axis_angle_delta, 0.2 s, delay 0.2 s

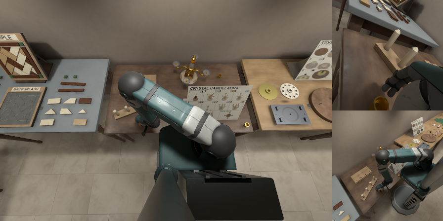R 253 358 48, -10 9 -99, 67 74 0, 46, tips 15 16 125, 24 77 126, 7 77 125. Base. Head 0 69. Camera -4 173 988, 36 0 -93, 0 -100 0

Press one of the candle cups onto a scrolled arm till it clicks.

position: 0.0 0.0 -1.6; rotation: -0.01 -0.82 -0.57 0.1; gripper: 3.2; thumb: 0.0 0.6 0.0; index: 0.0 -1.0 0.0; middle: 0.0 -0.8 0.0
base: 0.0 0.0 0.0
head: 0.0 -0.1
